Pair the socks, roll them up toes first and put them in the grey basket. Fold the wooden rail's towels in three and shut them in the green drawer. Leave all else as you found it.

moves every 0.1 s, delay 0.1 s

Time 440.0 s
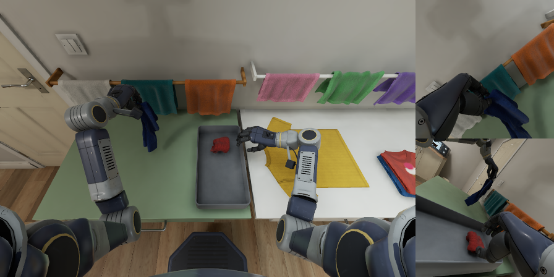C556 R542651340456588517418453532037t515521624i521573625m504573625r487573622l472576609e564630255 L437613361503591542494542409000t520457623i522442627m505449624r487453622l472450610e445629260 E500555

hold
hold
hold
hold
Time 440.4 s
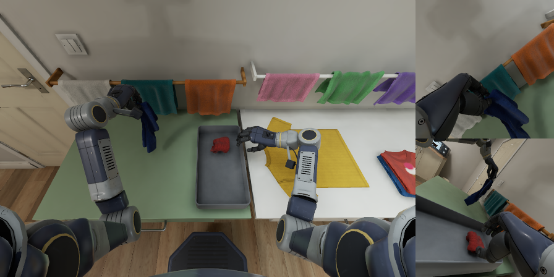C556 R542651340456588517418453532037t515521624i521573625m504573625r487573622l472576609e564630255 L437613361503591542494542409000t520457623i522442627m505449624r487453622l472450610e445629260 E500555

hold
L498500503499502500500
L497500507499505500500
L495500510500508500500
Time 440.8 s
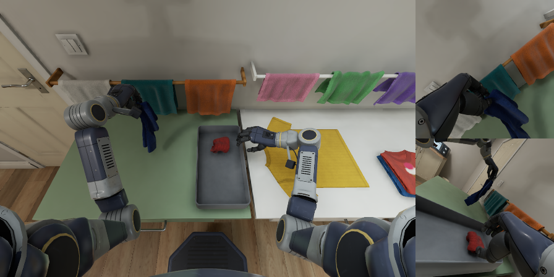C556 R542651340456588517418453532037t515521624i521573625m504573625r487573622l472576609e564630255 L437613362504591541490541409000t520457623i522442627m505449624r487453622l472450610e444628262 E500555

L494501511499511500500
L494501510499512500500
L496501509499513500500
L496502506499513500500l500501500
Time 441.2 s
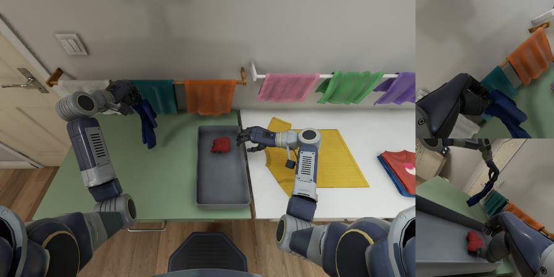C556 R542651340456588517418453532037t515521624i521573625m504573625r487573622l472576609e564630255 L435614367510592538477540411000t520457623i522442627m505449624r487453622l472450610e441625267 E500555

L497503504500513500500
L498504503500513500500
L498505502499513500500
L498505500499513500500
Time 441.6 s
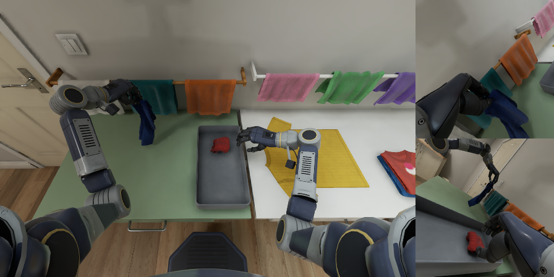C556 R542651340456588517418453532037t515521624i521573625m504573625r487573622l472576609e564630255 L434615369517592535459539417000t520457623i522442627m505449624r487453622l472451610e437622272 E500555

L499507499499513500500
L501512495499510500500
L503516490500507501500
L504518485500505500500
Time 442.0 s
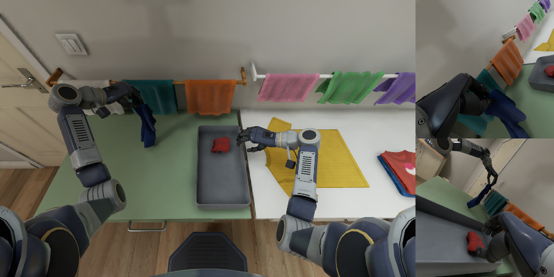C556 R542651339456588517418453532037t515521624i521573625m504573625r487573622l472576609e564630255 L434621367523593529444537426000t520457623i522442627m505449624r487453622l472451610e434620274 E500555

L505516482500503500500
L506514479500502500500
L507511478
L507510478500500500500
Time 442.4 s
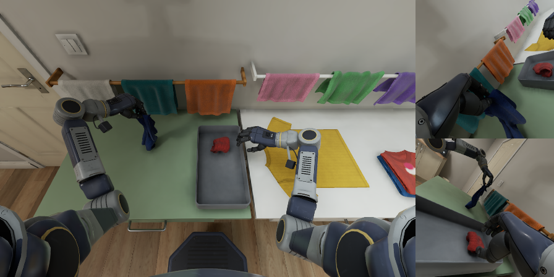C556 R542651340456588517418453532037t515521624i521573625m504573625r487573622l472576609e564630255 L437628359524593529442538428000t520457623i522442627m505449624r487453622l472451610e437625266 E500555

L507510478
L507511479500499500500
L507512480501499499500
L506514481501499499500
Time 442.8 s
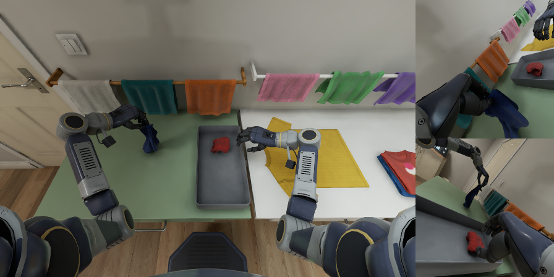C556 R542651340456588517418453532037t515521624i521573625m504573625r487573622l472576609e564630255 L440633350524592530443538427000t520457623i522442627m505449624r487453622l472451610e442629257 E500555

L506513482501499499500
L504508489
hold
hold
